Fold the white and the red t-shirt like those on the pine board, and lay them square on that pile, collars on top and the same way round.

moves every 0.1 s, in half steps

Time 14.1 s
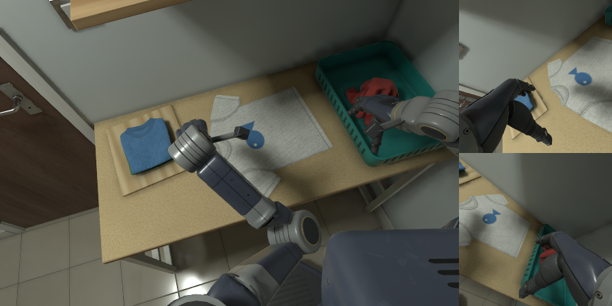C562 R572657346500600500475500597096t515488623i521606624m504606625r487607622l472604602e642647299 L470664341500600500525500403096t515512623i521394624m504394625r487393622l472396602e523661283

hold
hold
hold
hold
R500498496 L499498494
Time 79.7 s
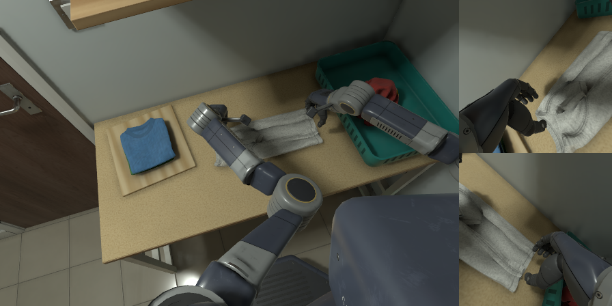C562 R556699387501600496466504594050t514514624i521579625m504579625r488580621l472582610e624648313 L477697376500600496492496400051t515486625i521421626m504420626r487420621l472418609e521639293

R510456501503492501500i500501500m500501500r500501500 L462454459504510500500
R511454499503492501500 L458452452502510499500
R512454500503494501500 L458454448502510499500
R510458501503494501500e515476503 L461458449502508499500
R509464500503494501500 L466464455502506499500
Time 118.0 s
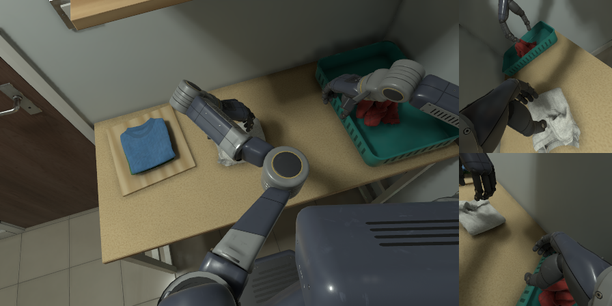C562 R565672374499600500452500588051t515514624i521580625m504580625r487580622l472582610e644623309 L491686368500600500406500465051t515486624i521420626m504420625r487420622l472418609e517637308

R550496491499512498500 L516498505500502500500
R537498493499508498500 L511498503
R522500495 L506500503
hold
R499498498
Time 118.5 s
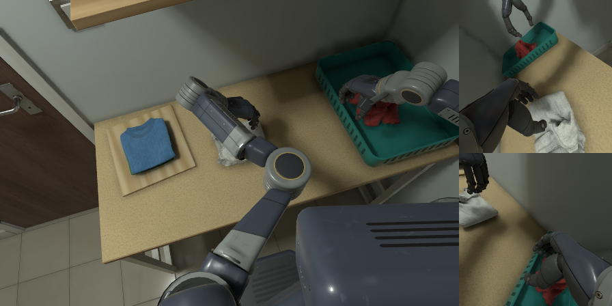C562 R574671373500600500458500591052t515514624i521580625m504580625r487580622l472582610e648624302 L495686370500600500406500466051t515486624i521420626m504420625r487420622l472418609e518637308

L498498496
hold
L500498496500502500500
L498500496
L493506495500502500500
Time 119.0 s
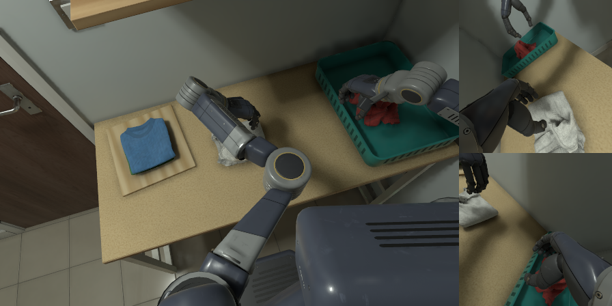C562 R574671373500600500458500591052t515514624i521580625m504580625r487580622l472582610e648624302 L495686369500600500406500467051t515486624i521420626m504420625r487420622l472418609e518637308

L487512489t500499500i500501500m500501500r500501500l500501500
L482520485500506500500
L479528482500508500500r500502500l500502500
L476536481502510499500t500494500i500503500m500501500
L476542481500510500500t500498500i500502500m500502500r500502500
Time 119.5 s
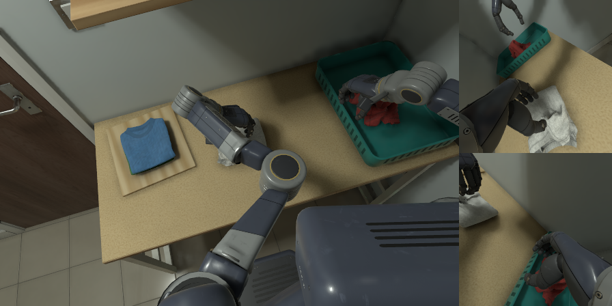C562 R574671373500600500458500591052t515514624i521580625m504580625r487580622l472582610e648624302 L490693366500600500404500472048t515485624i521421626m504421625r487421622l472419609e516642309

L483544486500510500500t500495500i500503500e483520507
L491546491500508500500t500501500i500500499
L495542496500504500500
L499538498i500499500
L499528498
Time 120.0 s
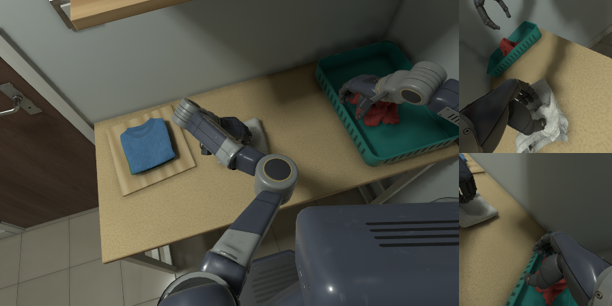C562 R574671373500600500458500591052t515514624i521580625m504580625r487580622l472582610e648624302 L488706364500600500402500478045t515483624i521423625m504423625r487422622l472420609e513648309

L501518497
L498510496
hold
hold
Lr500503500l501504500
Lt500494500i500503500m500501500r500506500l500507500
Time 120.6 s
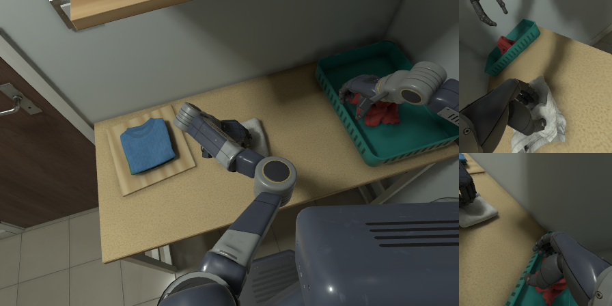C562 R574671373500600500458500591052t515514624i521580625m504580625r487580622l472582610e648624302 L488708364500600500402500478045t515483624i521423626m504423625r487423622l472420609e513650309

Lt500498500m500502500r500502500l500502500
Lt500493499i500504499r500504500l500504500
Lt500499500i500503500m500503500r501500500l501500500
Lt500496500m500501500r500504500l500504500
Lt501488498i500507499m500503499r500503500l500503500
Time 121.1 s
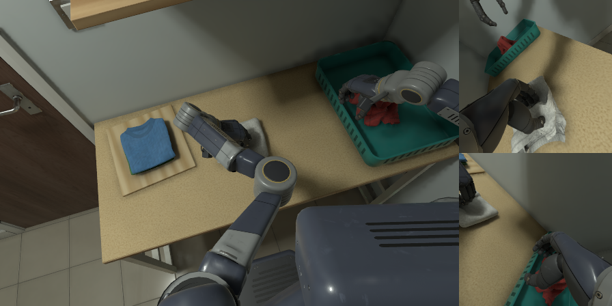C562 R574671373500600500458500591052t515514624i521580625m504580625r487580622l472582610e648624302 L488708364500600500402500478036t515477624i521428625m504426625r487428622l472426609e513650309

Lt502474492i499514497m500507498r500504500l500504500
Lt503467488i499518495m500510497r500504500l500504500
Lt502476490i499514496m500509498r500504500l500504500
Lt501489496i500508498m500507499r500505500l500505500
Lt501494498m500504500r500505500l500505500
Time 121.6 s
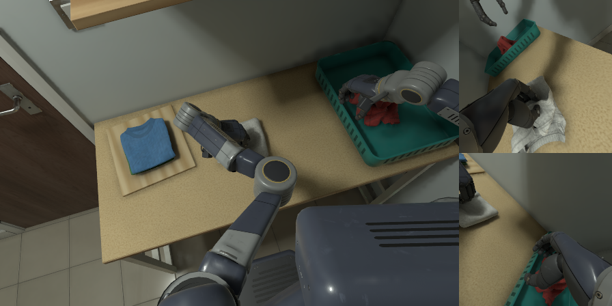C562 R574671373500600500458500591052t515514624i521580625m504580625r487580622l472582610e648624302 L488708364500600500402500478000t517453618i520439623m504437623r487435622l472433609e513650309

Lm500503500r500505500l500505500
Lt500494498i500509498m500503500r500504500l500504500
Lt500492497i500510497m500503500r500503500l500503500
Lt501491497i500511497m500503500r500502500
Lt501486494i499514496m500505499r500502500l500502500
Lt502483491i499516494m501506498r500502500l500502500
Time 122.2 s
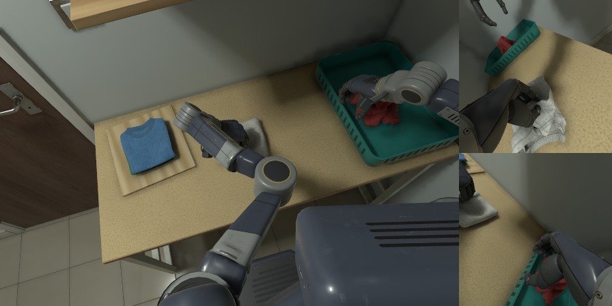C562 R574671373500600500458500591052t515514624i521580625m504580625r487580622l472582610e648624302 L488708364500600500402500478000t517453619i521439625m504440623r487440622l472438609e513650309

Lt502481490i499518493m501506498r500503500l500503500
Lm500505498
Lt502480490i500519493
Lm500506498r500501500l500501500
Lt502480489i499520492r500502500l500501500
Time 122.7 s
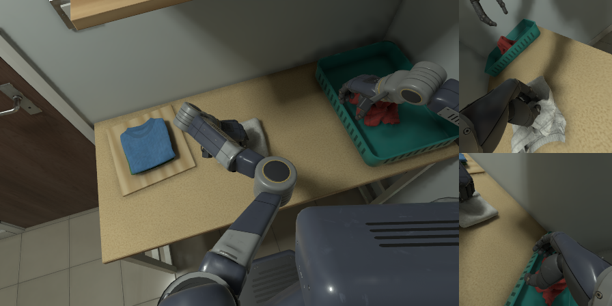C562 R574671373500600500458500591052t515514624i521580625m504580625r487580622l472582610e648624302 L488708364500600500402500478000t518453620i522439625m504443623r487443622l472442609e513650309

Lt501479489i498521492m501506498l501502500
Lr500502500
hold
Lt501478488i498522491m500506498r500502500l500502500
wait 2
Li501523491
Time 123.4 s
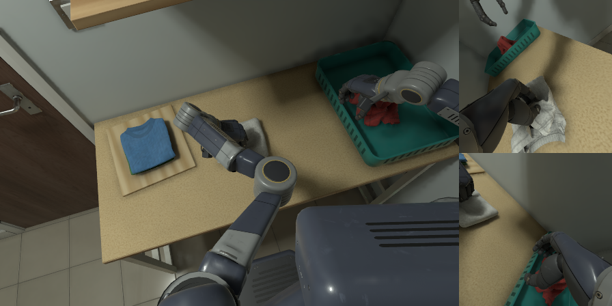C562 R574671373500600500458500591052t515514624i521580625m504580625r487580622l472582610e648624302 L488708364500600500402500478000t517452620i518439626m504444623r487447622l473445609e513650309

hold
hold
Lt501478488m500505498r500501500l500501500
hold
Lt502478488
Lm501506497
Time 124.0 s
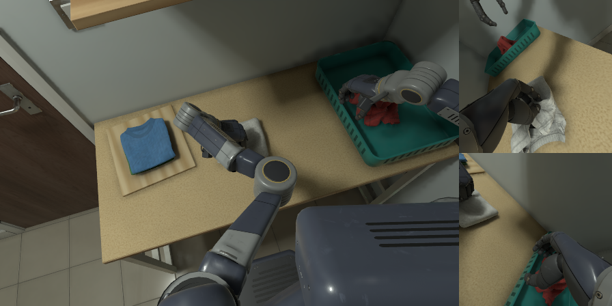C562 R574671373500600500458500591052t515514624i521580625m504580625r487580622l472582610e648624302 L488708364500600500402500478000t517451620i526441626m504445624r487448622l472446609e513650309

R495500498
R488502500501496502500 Lt502478487i493522491m501507497r500501500
R478504501501492502500t500503500i500499500m500499500r500499500l500499500 Lt502481490i494520492m500506498r500501500
R467508502504490503500t501508499i500497500m500498500 L498498496501500497500t501493497i496514495m500503499r500498500l500498500
R459512504504488503500t500503500i500499500m500499500r500497500l500498500e486510528 L496498497t501508503i501506498m500498501r500494500l500495500
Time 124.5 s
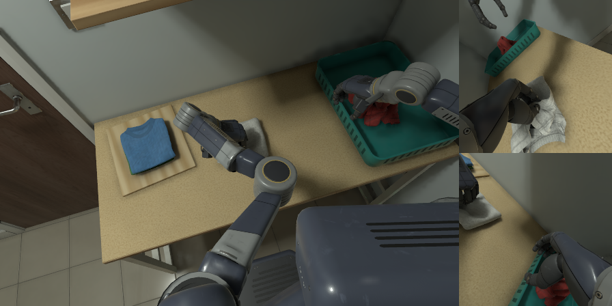C562 R570673374499600501454499589048t515516624i521579625m504579625r487580622l472582610e647626305 L488708364501600500402501478000t517451620i523439626m504445624r487448622l472446609e513650309

R453514505504484503500t501510499i500494500m500497500r500498500e483510532 L496498497501500497500t498514504i498503499m500497501r500493500l500494500
R451514506505482504500t500501500i500499500m500499500r500497500l500497500e481520533 L496498497501500497500t499518504i499502498m500494501r500493500l500494500
R453516505505482504500t500507499i500496500m500497500e482520530 L496498497501500497500t499516503i499500499r500496500l500496500
R453518505505484504500t499499500i499500500m500499500r500497500l500497500 L496500497501500497500t500508501i500497500m500496500r500496500l500496500
R453518505505484504500t500504500i500497500m500498500 L496498497501500497500t500502500i500497501
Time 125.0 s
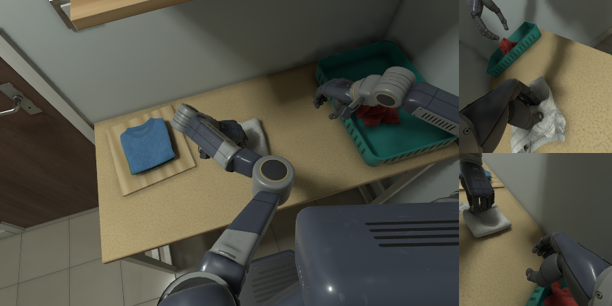C562 R556678376495600504440494580037t515523624i521575625m504576625r487576622l472578610e642630313 L487708364503600500403503478015t515470625i521441625m504439625r487439622l472438609e512650310

R453518505505482504500t500498501m500497500r500497500 L496498497501500497500t500500499i500496500m500497500r500497500l500496500
R453518505505482504500t500503500i500498500m500498500l500498500 L495498496501500497500i500497500
R453520505504484503500t501510498i500494499m500496499r500497500l500496500 L495500496501500497500t500502500i500496500m500497500r500497500l500497500
R453520505504484503500t500501500i500500501m500499500e473518530 L496500497501500497500l500498500
R452522503505482504500t500506499i500496500m500497500r500497500l501497500e475520525 L496498497501500497500t500503500i500497500m500497500r500496500l500497500e495496503
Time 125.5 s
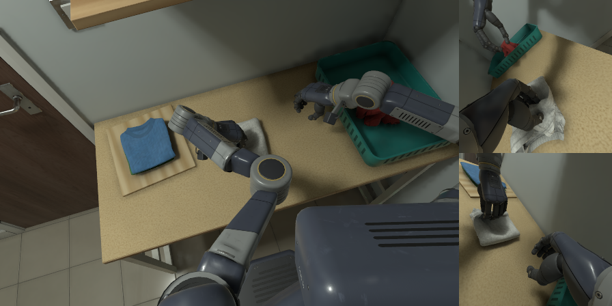C562 R543684379491599506428489569027t516529623i521570625m504572625r487572622l472574610e636637321 L486708364506600501403506478020t515471624i521435625m504436625r487435622l472433609e511650310

R455520504505482504500t499495502i500500501 L496498497501500497500t500503500i500498500e493492504
R456522503505484504500t500498501i500499500m501500500r500497500l500497500 L498498496501500497500t500504500i500497500m500496500r500496500l500496500
R455524502505484504500t500504499i500496499m500499499 L497500495501500497500
R455522504505482504500t500501500i500497500m500497500r500497500 L496498497501500497500t500504500i500496500m500496500r500497500l500496500
R455522504505482504500t500504499m500499500l500498500 L495500498501500497500
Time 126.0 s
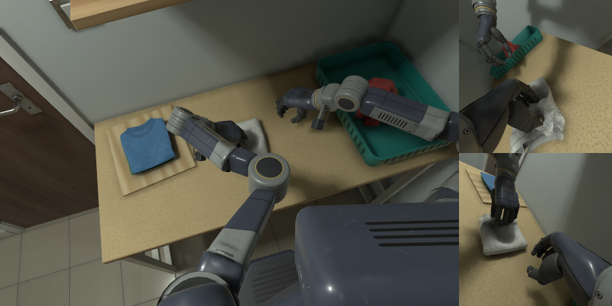C562 R531690381486599508418484555024t515530624i521567625m504570624r487569622l472571610e629644327 L486708364508600502403508478029t515475624i521432625m504431625r487431622l472429609e510649311

R455524504505484504500t501511497i500495499m500498500r500497500l500497500 L496500497501500497500t500504500i500496500m500497500r500497500l500497500
R456524503505484504500t500500501i500498500m500496500e468522520 L497498495501500497500
R456524503504486503500t499499501i500498500r500497500l500497500 L495498496502500495500r500498500l500498500
R454524503503490501500t499495502i500500501m500496501 L495500496502500492500
R449524503501496502500t500500501i500498500m500496500r500497500l501497500 L495502496503500489500
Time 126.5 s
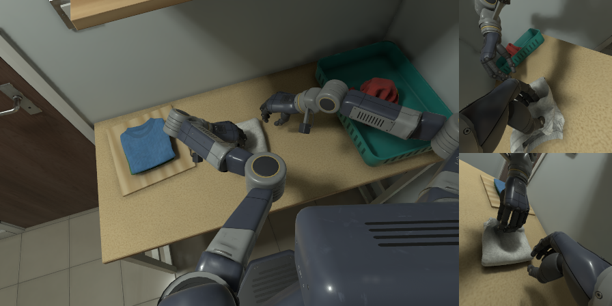C562 R518697382482598509412480542019t515531624i521564625m504566625r487565622l472567610e620650332 L485708363513599503403513478036t515479624i521428625m504428625r487427622l472425610e508649311

R449526503t500504499m500499500 L495502496502500487500
R452528503t501513496i500493498m500497499r500497500l500497500 L494504494502500487500
R456530503t500503499i500499500m500499500e459510518 L496506493504500486500
R468532499t501507498i500496499m500497499r500498500l500497500e468508513 L497508495504500486500
R480536497t499495502i500500501m500498500 L498510496502500492500
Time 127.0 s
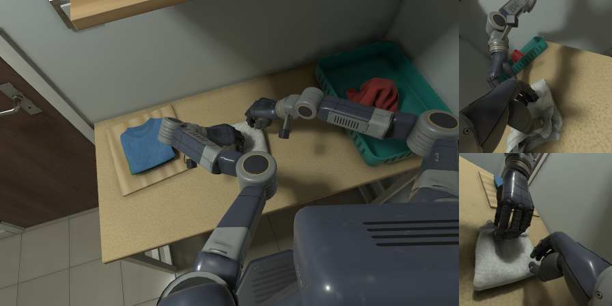C562 R506706384482598509412480542008t515538623i521560625m504562625r487561622l472563610e609653337 L485710363525597506406525479036t515479624i521428625m504428625r487427622l472425609e503650313

R489538497t500501500i500498500m500499500r500499500 L498512496502500495500
R494538497t501511496i500494498m500497499 L499514498
R496534497t500499500i500499500m500500501r500496500l500497500 L501514497
R499526498t500503500i500498500m500499500r500496500l500496500 L501510497
R501516497t500503500i500498500m500499500r500496500 L499506498
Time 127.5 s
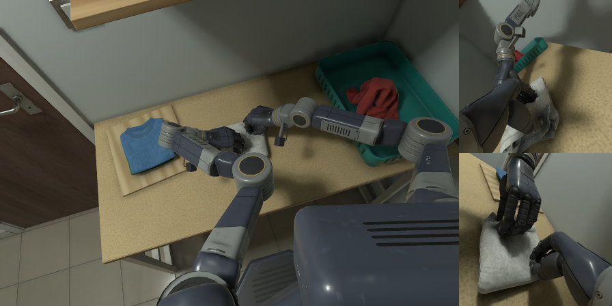C562 R504716384481598509412479542003t516541622i521557624m504560625r487558622l472560610e607659336 L485713363527596506406528479036t515479624i521428625m504428625r487427622l472425609e502652313

R501506497m500498499
Rt500502499r500497500l500498500
Rt500498501i500499500m500499500
Rt500496501i499500500
Rt500496502m500500501
Rt500495502i500501501r500498499l500499500
Lt500501500i500499500m500499500r500499500l500499500
L496502497
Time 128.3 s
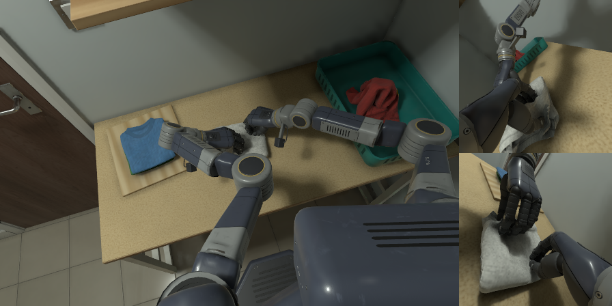C562 R504716384481598509412479542000t516542623i521556625m504559625r487555622l472556610e607660336 L484714363527596506406528479036t515479624i521427625m504428625r487427622l472425610e502653313

Rr500498500l500499500 L494504497t500503500i500497500m500497500r500497500l500497500
L494504497499500503500
L493502495t500505500i500496500m501495500r500495500l500495500
L493502495500500504500t501505500i500497500
L493502495498500505500t501508500i500495500m500495500r500495500l500495500
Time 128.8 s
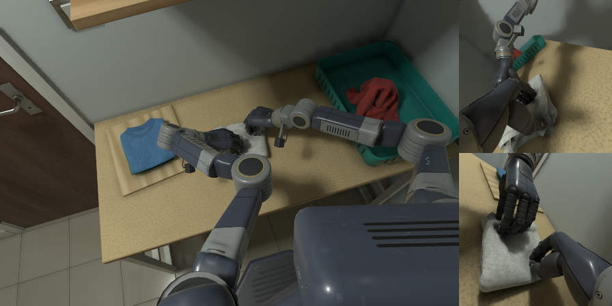C562 R504716384481598509412479542000t516542623i521556625m504559625r487554622l472555610e607660336 L482715362524597506406525479046t515483624i521422625m504422625r487422622l472419610e501653313

Rt499496501 L493500495498500505500t501507500
L493500495498500505500t500510500i500495500m500495500r500495500l501495500e500496500
L494502494498500505500t500508500m500496500e499492503
L495502496498500505500t500510500i500495500m500494500r500494500e502498499
L495500496499500507500i500496500l500497500
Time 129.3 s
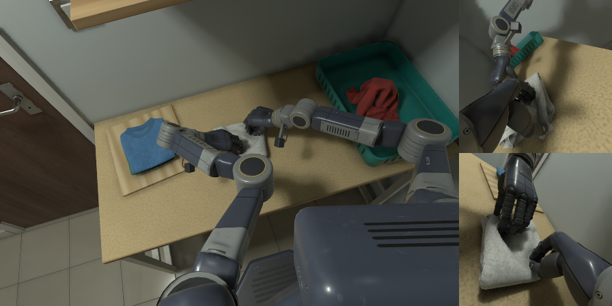C562 R504716384481598509412479542001t515541623i521556625m504559625r487554622l472555610e607660336 L481716361519598504404519478064t515494624i521416625m504415625r487415622l473414610e502653313

L495500496499500507500t500509500i500494500m500495500r500494500l500495499
L496500493498500505500t500502500
L498500492498500505500t500501500i500495500m500495500r500495500l500495498
L499500494498500505500
L500500496498500505500t500501500i500495500m500495500r500496500l500496498
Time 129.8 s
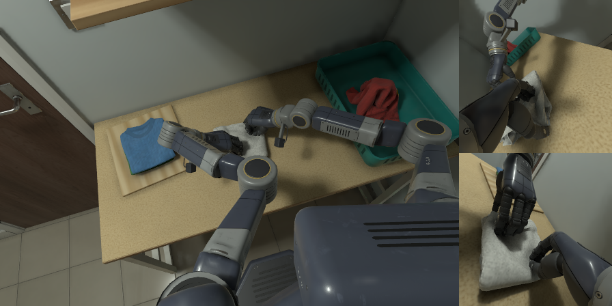C562 R504716384481598509412479542001t515541623i521556625m504559625r487554622l472555610e606660336 L480716360513599503403514478075t515499624i521409625m504409625r487408622l473408608e504653312

L500498496500500504500i500496500
L500498496500502504500t500502500i500495500m500497500r500497500l499495498
L500500496
hold
hold
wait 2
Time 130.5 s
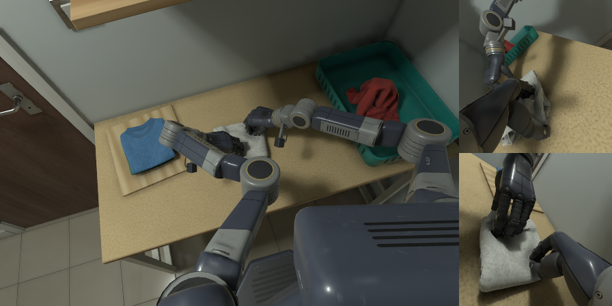C562 R504716384481598509412479542001t515541623i521556625m504559625r487554622l472555610e606660336 L480716359511599503403511479082t515501624i521404625m504406625r487405622l472405607e505654311

R501496497t500496501i500501500 L501492497i501501499l500499500
R501488497t500494501i500503500m500501500r500503500l500503500 L501482497t500499500i500502500m500501500r500501500
R503478496t500492501i500506500m500503500r500507500l499508500 L499474498i500503500
R505468497t500493501r500508499l499508500e506480506 L499468498t500498500r500503500l500502501
R505462497t500492500i500507500m500506500r501508499l501507499e507478505 L501462497t500493501i500504500m500501500r500507500l500505502
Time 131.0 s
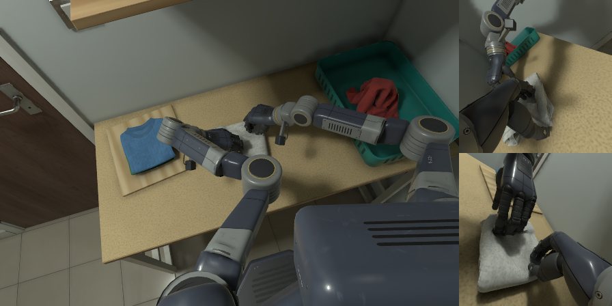C562 R505712384481598509412479542012t515534624i521560625m504561625r487559622l472561610e608657337 L480711359511599502403511479079t515500624i521406625m504406625r487406622l472405607e506652311

R507460496t500495500i500504500m500504500r500506500l501506500e508482502 L501460497t500497500m500503500r500502500l500501500
R509460495t500494500i500506500m500506500r500507500l501507500e510482501 L499464498t500493500i500503500m500502500r500505500l500504501
R511464496499502498500e510482501 L499468498498498501500t499500500m500503500r500499500l501500500
R514468497499508498500t500496500i500504500m500504500r500504500l500505500e511476503 L501472497499498503500l500502501e504476503
R518470495496514497500t500496500i500504500m500503500r500504500l500504500 L502472499499498503500t500501500m500501500r500499500l500500501e505468504
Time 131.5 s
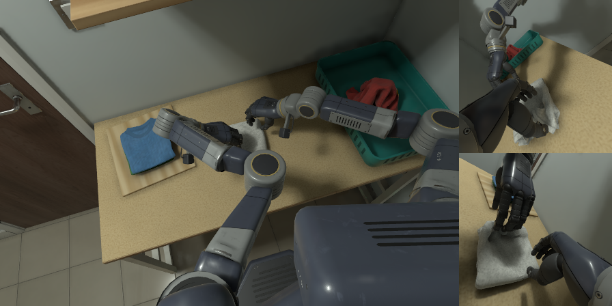C562 R507703383482598509412480544026t515527624i521567625m504567625r487568621l473569609e611651337 L480702359510599502403510478070t515495624i521410625m504409625r487411622l473408608e508646312

R522470495495518496500 L503474501499496503500i500501500m500502500e507474501
R527470495497518495500t500496500i500503500m500503500r500503500l500503500 L505476502499496503500t501500500m500501500r500502500e505474502
R533472493497516495500 L508478502499496503500t500495500i500503500m500502500e505472502
R537472493495516496500t500497500i500502500m500503500r500503500l500503500 L509478504499496503500t500498500m500502500r500502500l499500500e510478497
R542472493495516496500i500502500 L509478504t500495500i500503500l500499500e506480499
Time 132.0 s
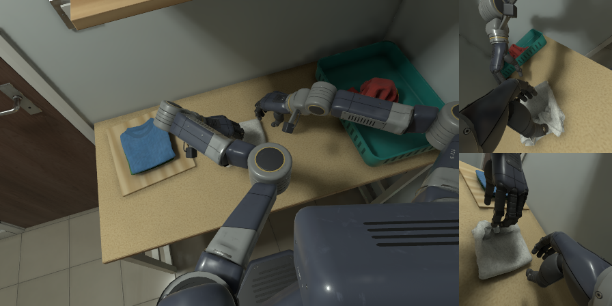C562 R516694382488599507421486559035t515522624i521572625m504572625r487572621l473574610e617643335 L482695361507600502404507474066t515493624i521412625m504412625r487411622l473411609e511639312

R545474491495518496500t500497500i500503500m500503500r500503500l500503500 L512478505499498503500t499500500i500501500m500502500r500502500l500501500
R550474491495518496500 L513480507499496503500t500501500l500499500
R557474492497516495500t500497500i500503500m500503500r500502500l500503500e531474478 L514480508499496503500t500501500m500500501r500502500l500501500
R561478490497516495500r500502500e537474475 L516484509499496503500t500499500i500501500m500501500e506492494
R562480489495516496500t500497500i500503500m500503500r500503500l500503500e539476472 L518486508t501500500m500501500r500501500l500502500
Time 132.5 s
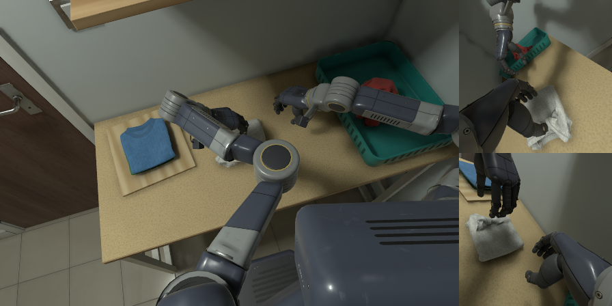C562 R532688380493600506431491572042t515518624i521576625m504576625r487576621l472578610e627638329 L486689363504600501404505471064t515493624i521414625m504413626r487414622l473412609e514634311

R567480489494516494500 L519488510499496503500t500495500i500503500m500502499r500501500
R572478490494516494500t500497500i500502500m500503500r500503500l500503500 L518484513500496504500t500498500i500502500m500502500r500502500l500501500
R577482487495516496500 L520488512t500494500i500503500
R577484487495516496500t500497500i500502500m500502500r500502500l500502500e541486455 L522492511499498503500t500499500i500501500m500502500l500501500
R571486489497516495500e534484459 L520494512499496503500t500501500
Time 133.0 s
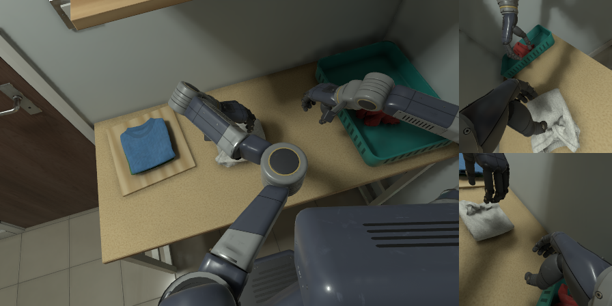C562 R553683378497600502443497582049t515515624i521578625m504579625r487579621l472582610e639633318 L491687367501600500405501468057t515488624i521417625m504416625r487416622l473413609e517633309

R565490490497514495500i500502500m500501500r500502500l500501500e529486461 L516498509t500501500r500501500l500501500e503496501
R551494493496510497500e523492467 L511500508501498502500t500501500
R534494495499506498500 L507498505
R516496496499502498500
L501498497
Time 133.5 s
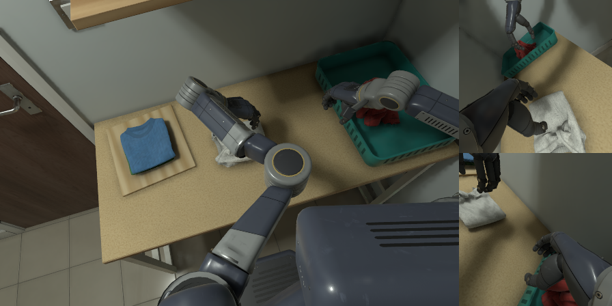C562 R566681376500600500450500587052t515514624i521580625m504580625r487581621l472582610e644631310 L495686369500600500406500467058t515489624i521417625m504416625r487416622l473414609e518633308

hold
hold
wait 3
R496500497
hold
hold
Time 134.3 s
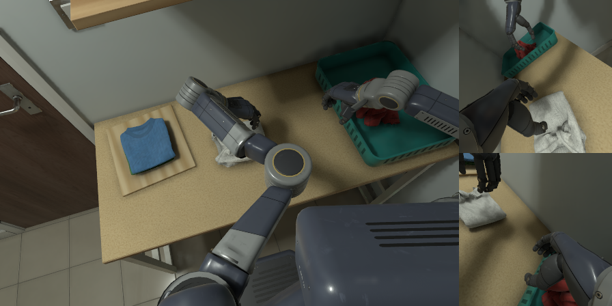C562 R565681376500600500450500587052t515514624i521580625m504580625r487581621l472582610e644631310 L495686369500600500406500467058t515489624i521417625m504416625r487416622l473414609e518633308

hold
L506504503i500501500m500501500
L514510508500502500500m500500501r500501500l500501500
L523518513500504500500t500495500i500503500m500501500
L527526517500506500500t500498500i500502500m500502500r500502500l500502500
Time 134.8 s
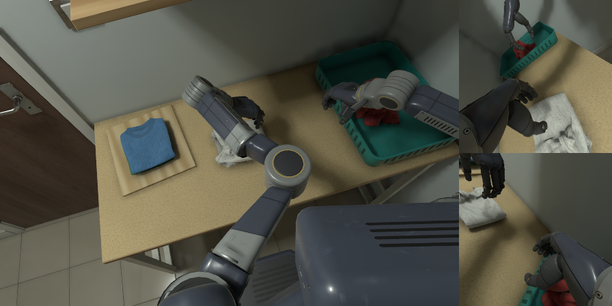C562 R565681376500600500450500587052t515514624i521580625m504580625r487581621l472582610e644631310 L499690372500600500405500469055t515487624i521419625m504417625r487417622l473416609e518634308

L531532520499508503500t500494500i500503500
L533538519499508503500t500499500m500503500r500502500l500502500
L530540518501508502500t500496500i500502500m500501500r500502500
L524542514501508502500t499500500m500503500r500503500l500502500e486518508
L517544511501508502500t500497500i500502500m500501500e484516509
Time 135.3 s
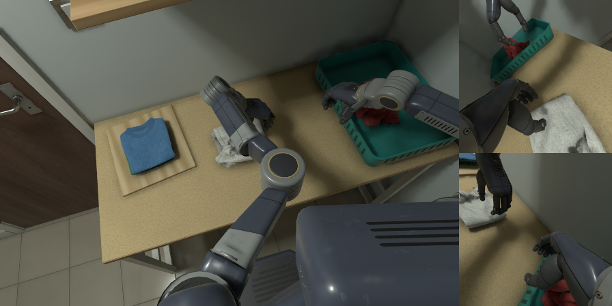C562 R565681376500600500450500587052t515514624i521580625m504580625r487581621l472582610e644631310 L507701378497600499403497477048t515484625i521421625m504420625r487420622l473418609e516640309

L512546505500508500500t500501500i501500500
L505546502500506500500m500501500
L500546500
L498544496502502499500
L498540496i499501500
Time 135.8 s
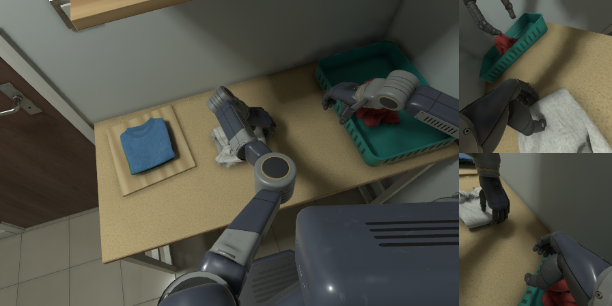C562 R565681376500600500450500587052t515514624i521580625m504580625r487581621l472582610e644631310 L508714378497600499402497481048t515485625i522421625m504422625r487421622l473419609e513647310

L498530496
L499520498
L499510498
hold
L498506496500500500500t500497500i500501500m500501500r500506500l500506500
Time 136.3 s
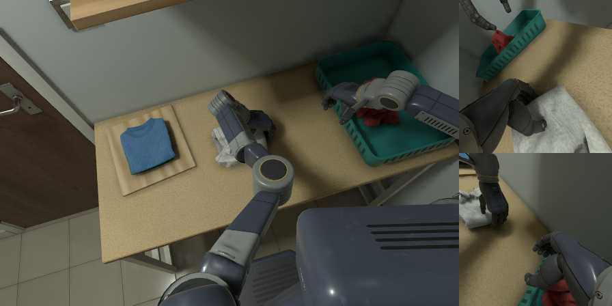C562 R565681376500600500450500587052t515514624i521580625m504580625r487581621l472582610e644631310 L508717378497600500402497481049t515486624i521422625m504422625r487421622l472419609e512649310

Lt500489499i500505500m500503500
R499498498 Lt500496500i500502500m500501500
Lt500487498i500506499m500503499r500503500l500503500
Lt501480496i500509498m500505498r500503500l500503500
Lt501484497i500507499m500504499
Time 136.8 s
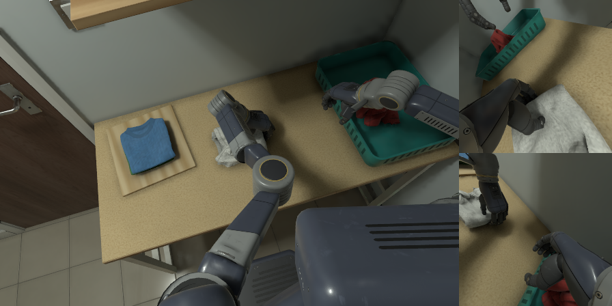C562 R565681376500600500450500587052t515514624i521580625m504580625r487581621l472582610e644631310 L508717378496600500402496481036t515478623i521429624m504425624r487428622l472426609e512649309

Lt501482497i500507499m500506500r500503500l500503500
Lt501491499r500504500l500504500
Lt501491499i500504500m500504500l500504500
Lt500496499m500503500r500505500l500505500
Li500502500m500503500r500504500l500504500
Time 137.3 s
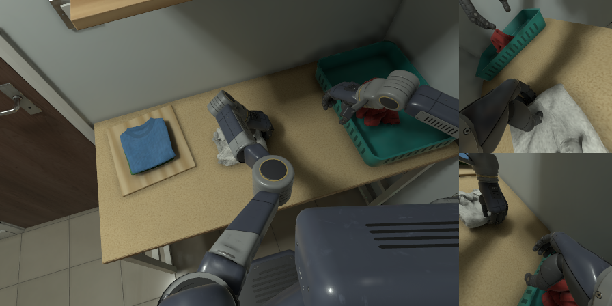C562 R565681376500600500450500587052t515514624i521580625m504580625r487581621l472582610e644631310 L508718378496600500402496481018t515467622i521436624m504432624r487434622l472432609e512649309

Lt500498500i500501500r500504500l500504500
Lt501492499i500504500m500503500
Lt501488497i500506499m500504499r500502500
Lt502478492i500511497m500507498r500502500l500502500
Lt502479491i500511496m500507498r500503500l500503500
Lt503480491i500512496m500507498r500503500l500503500
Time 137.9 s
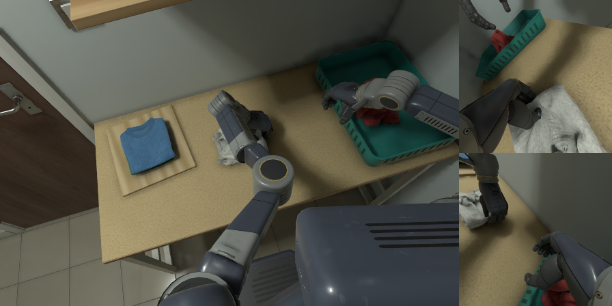C562 R565681376500600500450500587052t515514624i521580625m504580625r487581621l472582610e644631310 L508718378497600500402497481005t516459620i521441624m504439623r487438622l472437609e512649309

Lt503482492r500503500
Lt503479490i499514495m500507498l500502500
Lt503477489i499515494r500503500l500502500
Lt503476489i499516494m500508498l501503500
Lt503476488i499517494r500503500
Lt503476488m501508497l500502500
Lt503475487i498518493m501509497r500503499l500502500
Li498518493
Li498519493m500509497
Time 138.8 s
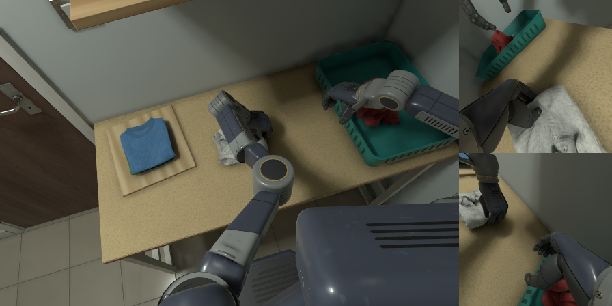C562 R565681376500600500450500587052t515514624i521580625m504580625r487581621l472582610e644631310 L508718378497600500402497481003t516458621i521440625m504441624r487444622l472443609e512649309

Lt504474487l500501500
Lm500509496r500502500l500501500
Lt504473486i501520492m501510496l500502500
Lr500502500
hold
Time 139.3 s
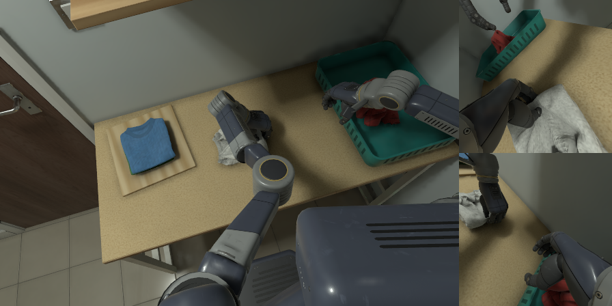C562 R565681376500600500450500587052t515514624i521580625m504580625r487581621l472582610e644631310 L508718378497600500402497481002t516459622i524442625m504441625r487446622l472445609e512649309

Lt503472486
hold
Lr500502500l500501500
Lm500511496
Lt503472485
Li496520492
Lt503471485m501511495l500501500
hold
Lm501512495r500502500
Lm500512495
Li494520491
Lt503470484l500501500
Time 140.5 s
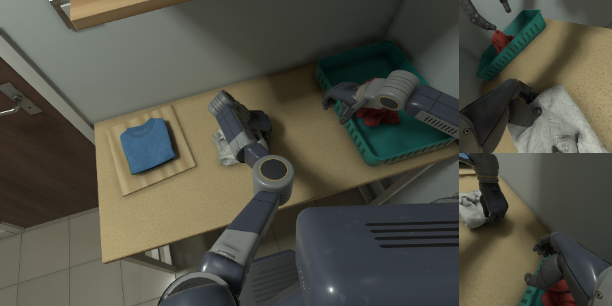C562 R565681376500600500450500587052t515514624i521580625m504580625r487581621l472582610e644631310 L508718379497600500402497481002t516458622i524442626m504442626r487448622l472447609e512649309

Li496521491
hold
L496502497t504474487i503520492m500510495
L496494497t504477490i504518493m500509496
L496484497t503480491i504517494m501508496
